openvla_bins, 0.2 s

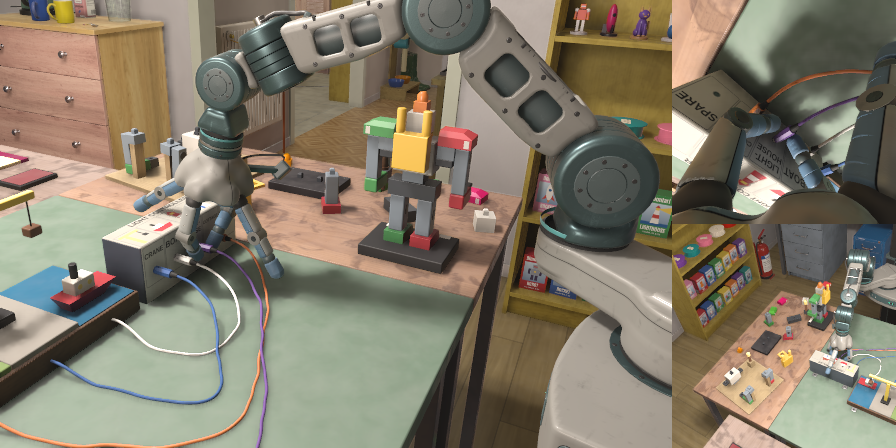R -198 32 905, -23 84 48, -42 36 -83, 19, tips 0 -19 157, 123 0 139, 0 19 157, -124 0 138. Base. Camera 460, 3 -91 -41

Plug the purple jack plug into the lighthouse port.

128 127 128 128 128 129 30 128 128 128 128 128 128 128 128 128 128 128 128 128 128 128
